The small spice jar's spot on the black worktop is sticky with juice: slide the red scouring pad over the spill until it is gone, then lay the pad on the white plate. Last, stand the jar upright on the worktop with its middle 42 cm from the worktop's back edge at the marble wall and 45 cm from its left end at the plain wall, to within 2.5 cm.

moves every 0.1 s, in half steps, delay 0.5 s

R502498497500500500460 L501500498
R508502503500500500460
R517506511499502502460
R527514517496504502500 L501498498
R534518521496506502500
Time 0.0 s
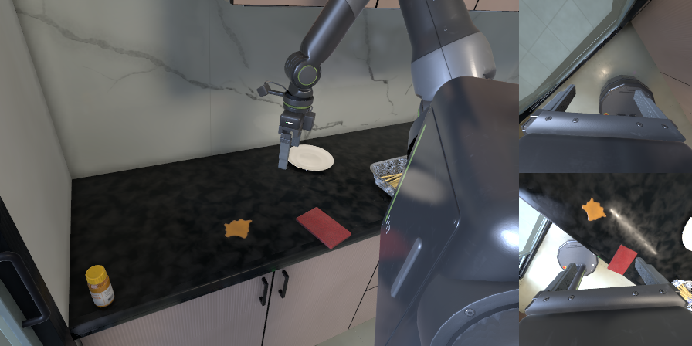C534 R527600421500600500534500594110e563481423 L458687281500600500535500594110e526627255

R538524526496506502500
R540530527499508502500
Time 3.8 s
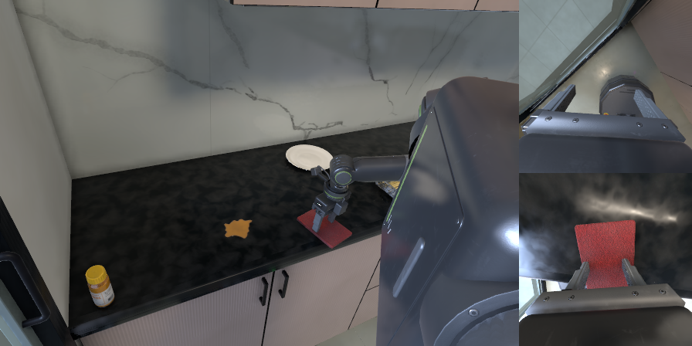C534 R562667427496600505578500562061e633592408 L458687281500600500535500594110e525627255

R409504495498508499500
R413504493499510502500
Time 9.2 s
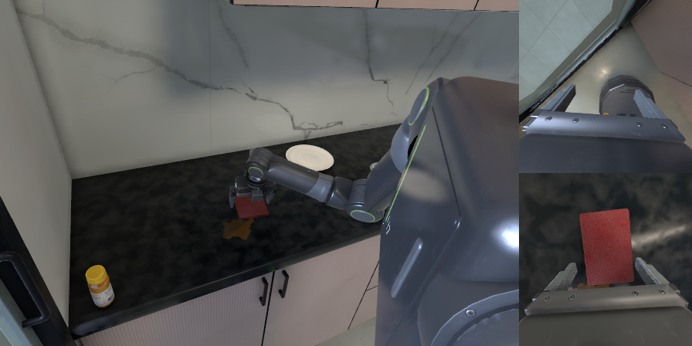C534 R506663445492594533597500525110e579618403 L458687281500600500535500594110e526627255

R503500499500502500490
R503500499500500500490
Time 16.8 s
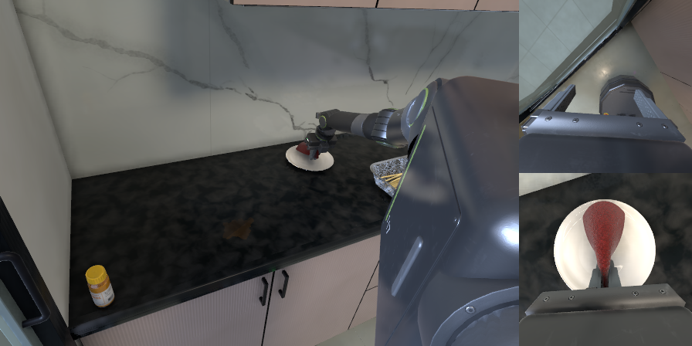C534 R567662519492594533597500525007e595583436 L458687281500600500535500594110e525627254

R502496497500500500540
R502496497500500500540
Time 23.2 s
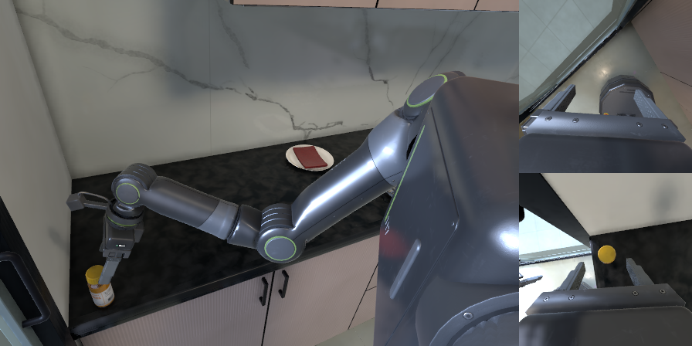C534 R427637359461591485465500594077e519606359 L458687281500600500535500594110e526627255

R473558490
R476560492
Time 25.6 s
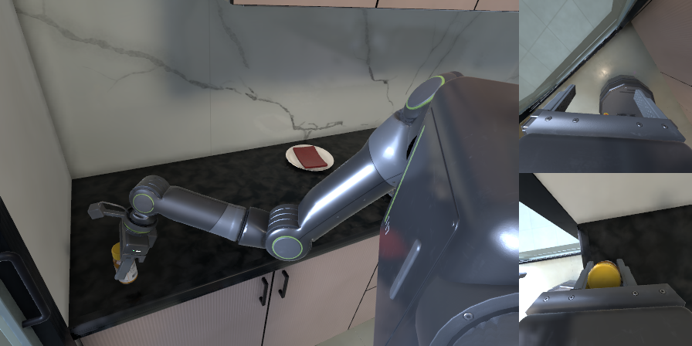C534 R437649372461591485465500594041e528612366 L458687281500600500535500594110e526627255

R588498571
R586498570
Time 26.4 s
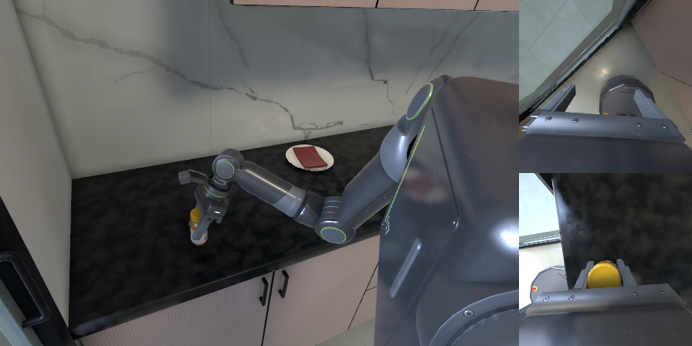C534 R472649402461591485465500594041e561621391 L458687281500600500535500594110e526627255

R530518524
R512514507
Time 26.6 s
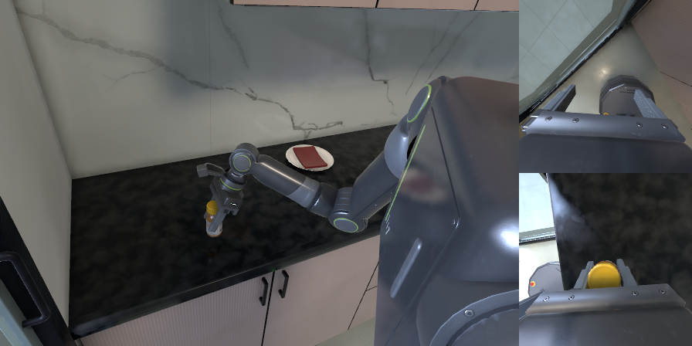C534 R484649412461591485465500594041e571619400 L458687281500600500535500594110e526627255

hold
hold
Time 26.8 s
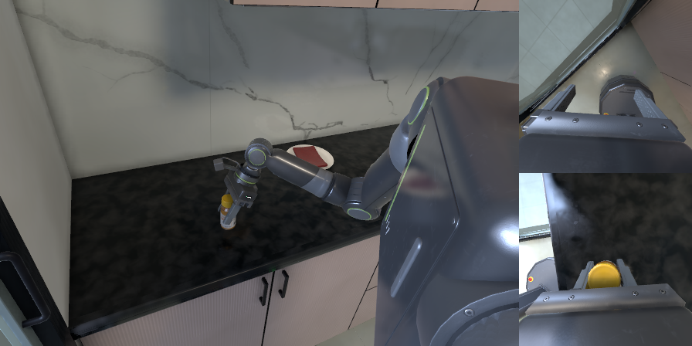C534 R490650417461591485465500594041e581615407 L458687281500600500535500594110e526627255

hold
hold
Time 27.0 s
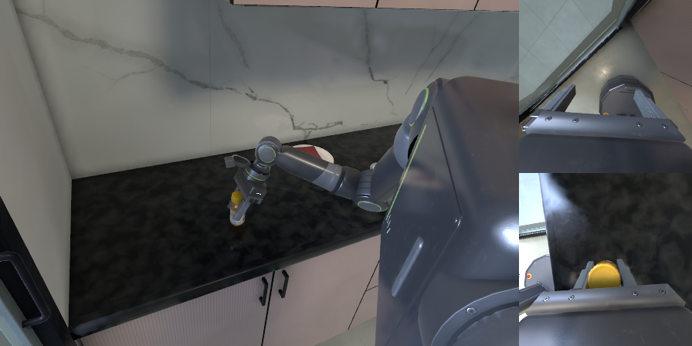C534 R494652421461591485465500594041e585614409 L458687281500600500535500594110e526627255

hold
R502498497
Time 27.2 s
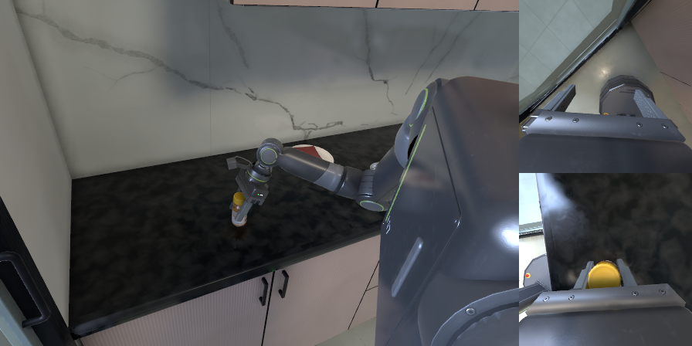C534 R494653421461591485465500594041e585614409 L458687281500600500535500594110e526627255

R501496494
hold
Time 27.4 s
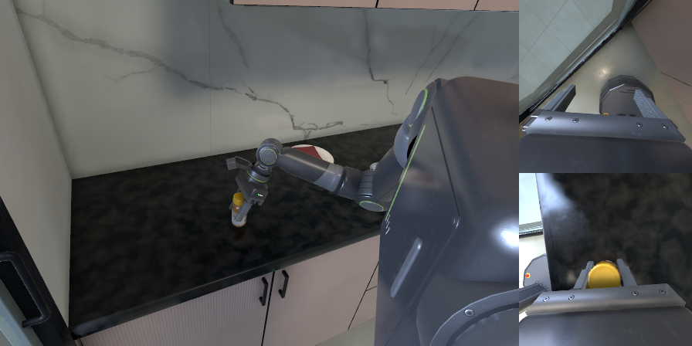C534 R494653421461591485465500594041e585614409 L458687281500600500535500594110e526627255

hold
hold
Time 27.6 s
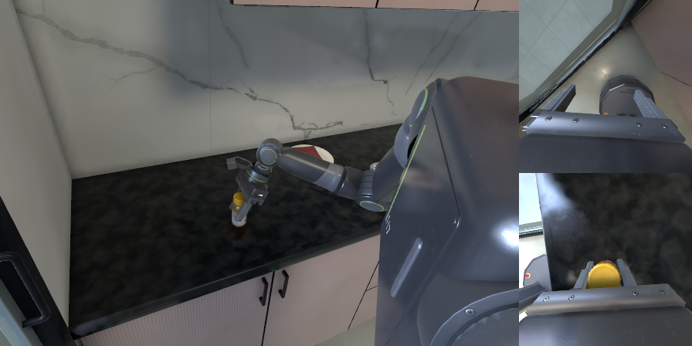C534 R494653421461591485465500594041e585614409 L458687281500600500535500594110e526627255

R501510498
R501522498
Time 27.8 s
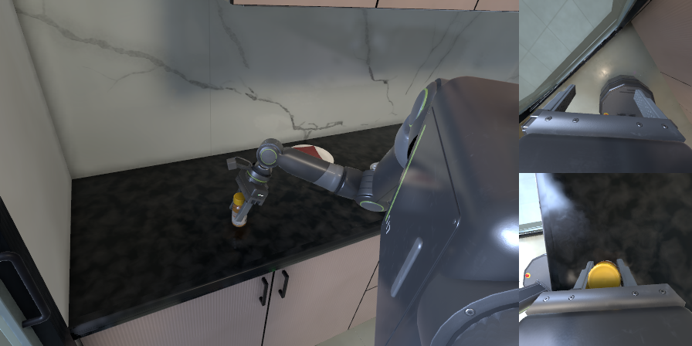C534 R494653420461591485465500594041e585614409 L458687281500600500535500594110e526627255

R502524497
R502522497502500501540
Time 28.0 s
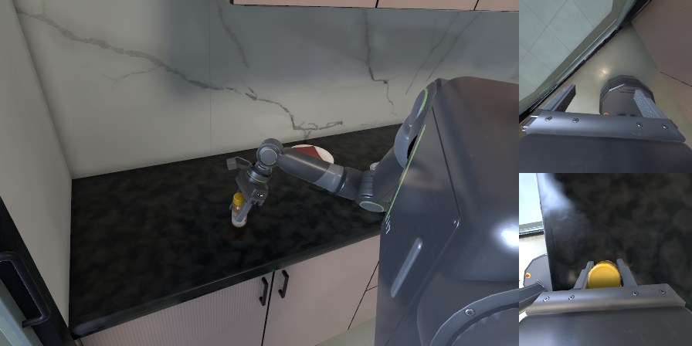C534 R494653420461591485465500594041e585614409 L458687281500600500535500594110e526627255

R501514498502500501540
R501502498500500500540
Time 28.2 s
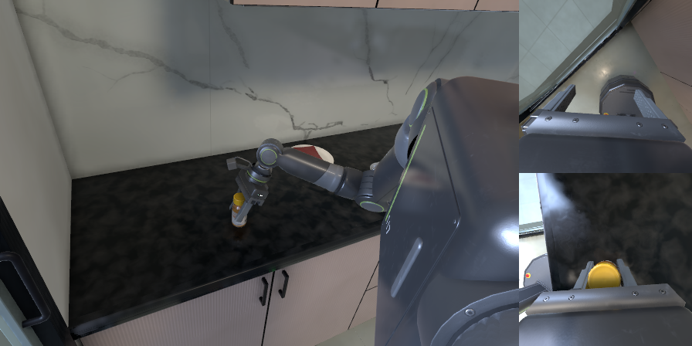C534 R494654420461591485465500594041e585615408 L458687281500600500535500594110e526627255

R501498498500500500540
R501498498500500500540
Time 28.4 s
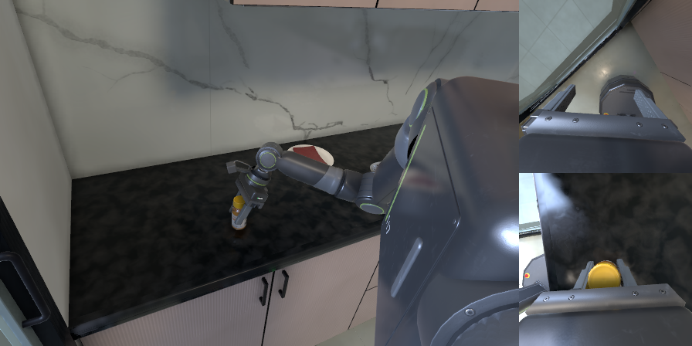C534 R494657420461591485465500594041e585615407 L458687281500600500535500594110e526627255

R501498498500500500531
hold
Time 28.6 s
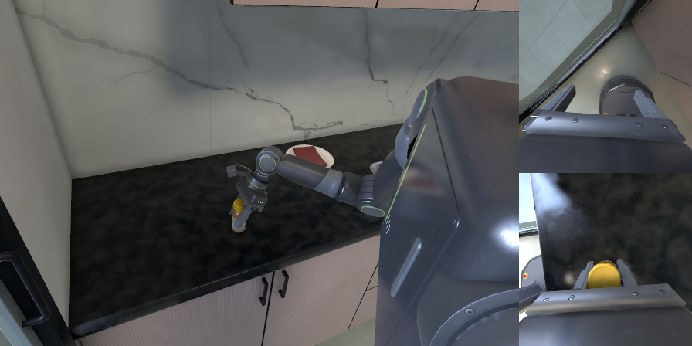C534 R494659420460591485465500594041e585616406 L458687281500600500535500594110e526627255

hold
R501496498
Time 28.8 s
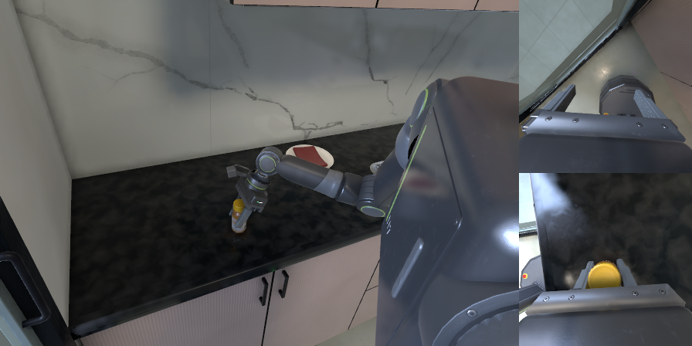C534 R494659420460591485464500593058e585616406 L458687281500600500535500594110e526627255

R504482500
R511464502
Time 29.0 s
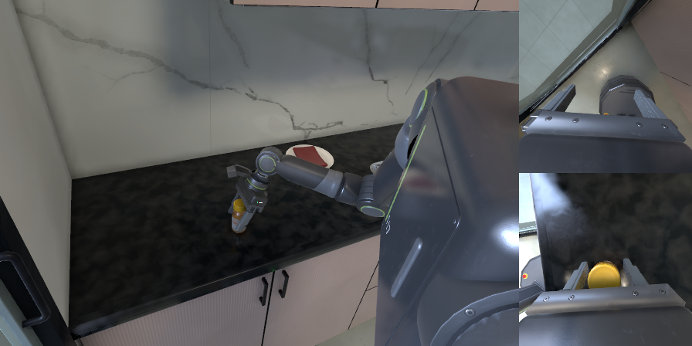C534 R494659420461591485464500593080e585616406 L458687281500600500535500594110e526627255

R520444506
R528428508
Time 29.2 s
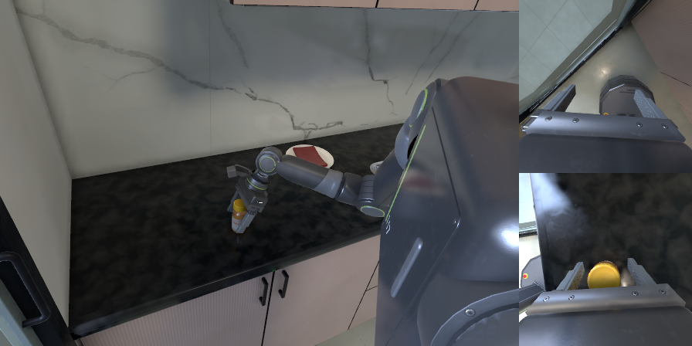C534 R494659420461591485464500593082e585616406 L458687281500600500535500594110e526627255

R539422513
R550424515
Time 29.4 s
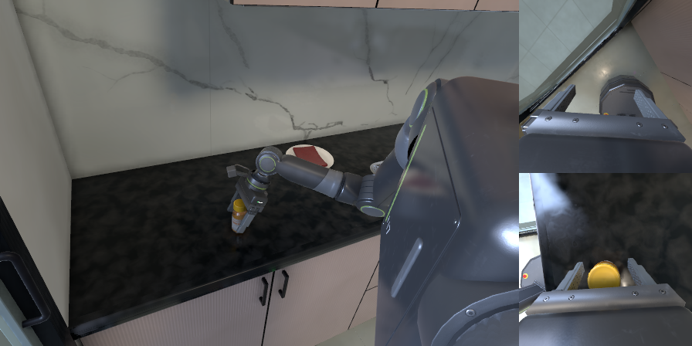C534 R494657420461591485464500593082e585615407 L458687281500600500535500594110e526627255

R552428516
R547434515
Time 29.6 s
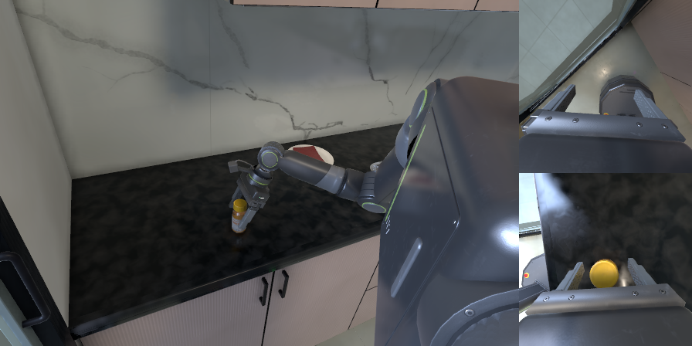C534 R496651421461591485465500594082e588613410 L458687281500600500535500594110e526627255

R536450511
R523466505
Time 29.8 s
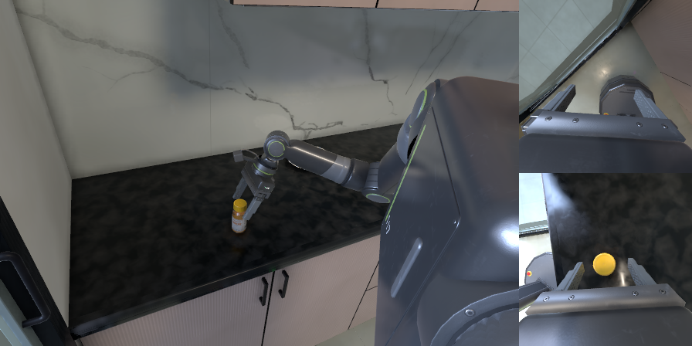C534 R500643423461591485465500594082e592607417 L458687281500600500535500594110e526627255

R512482500
hold
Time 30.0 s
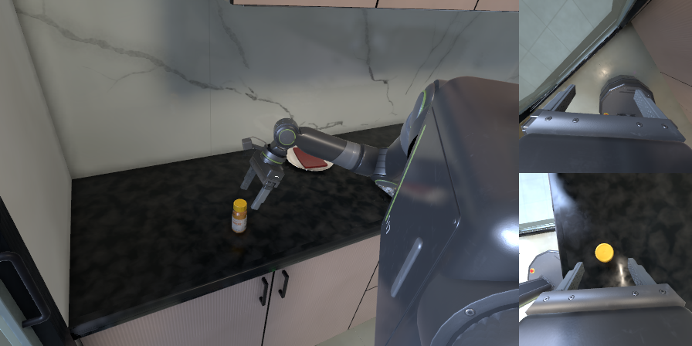C534 R506635425461591485465500594082e599599424 L458687281500600500535500594110e526627255

hold
hold
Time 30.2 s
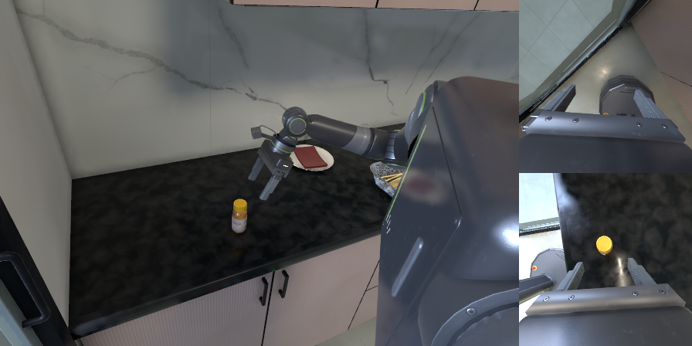C534 R510629426461591485465500594082e604590430 L458687281500600500535500594110e526627255

R501498498
hold
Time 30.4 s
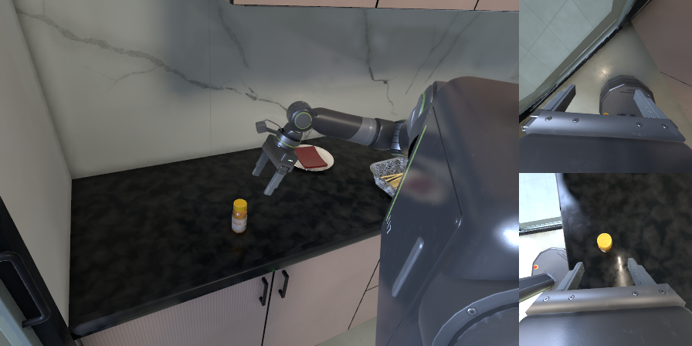C534 R511627427461591485465500594082e605586432 L458687281500600500535500594110e525627255

hold
hold
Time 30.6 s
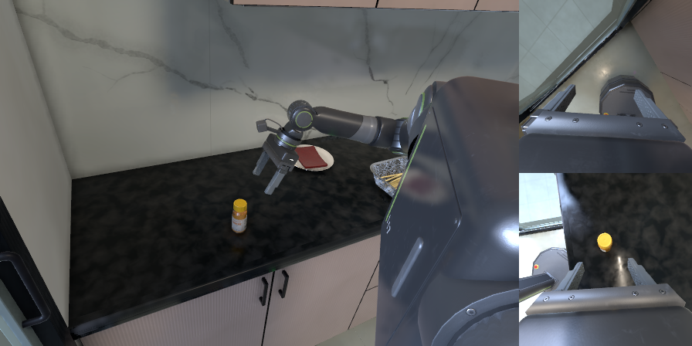C534 R511627427461591485464500593082e605586432 L458687281500600500535500594110e525627255

hold
hold
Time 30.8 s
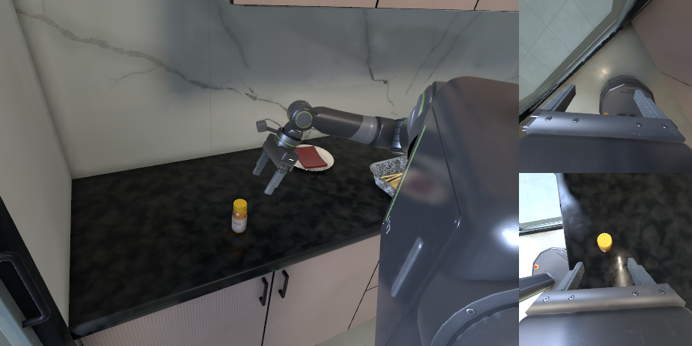C534 R511627427461591485464500593082e605586432 L458687281500600500535500594110e525627255

hold
hold
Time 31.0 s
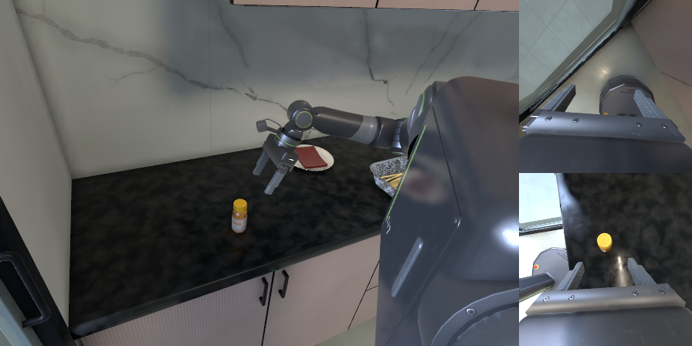C534 R511627427461591485464500593082e605586432 L458687281500600500535500594110e525627255

hold
hold
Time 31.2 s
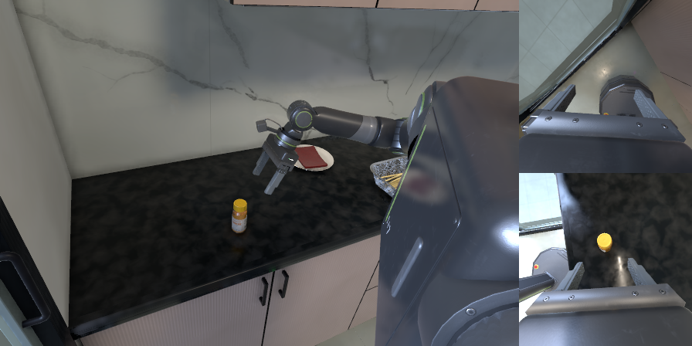C534 R511627427461591485464500593082e605586432 L458687281500600500535500594110e525627255

hold
hold
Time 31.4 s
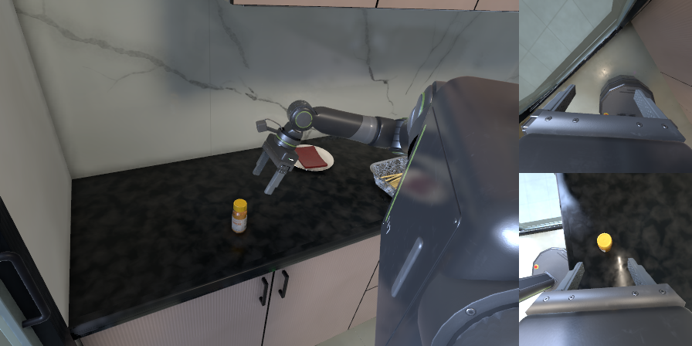C534 R511627427461591485464500593082e605586432 L458687281500600500535500594110e526627255

hold
hold
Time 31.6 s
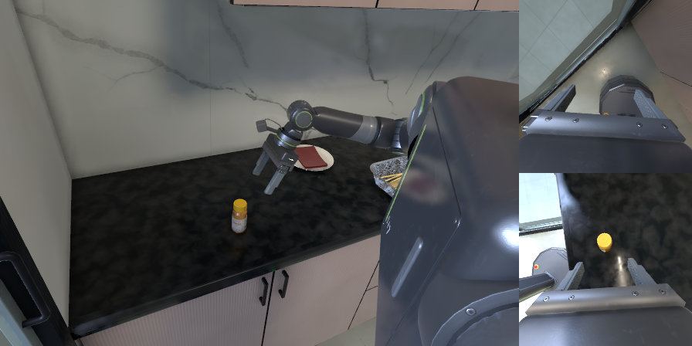C534 R511627427461591485464500593082e605586432 L458687281500600500535500594110e526627255

hold
hold
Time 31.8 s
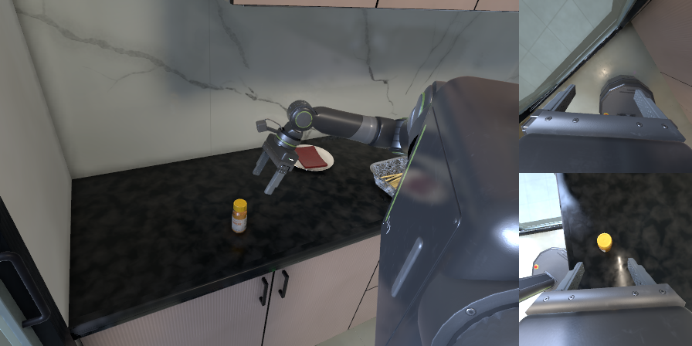C534 R511627427461591485464500593082e605586432 L458687281500600500535500594110e526627255

done
